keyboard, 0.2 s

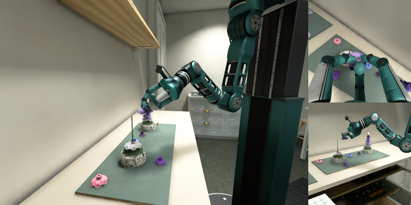R -30 109 509, -79 61 -6, 0 9 100, 17, tips 0 -17 142, 10 6 152, 19 -11 99. Camera 1149, 0 18 98, 100 1 0

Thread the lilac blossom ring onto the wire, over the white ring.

> a2 r2 s3 x2
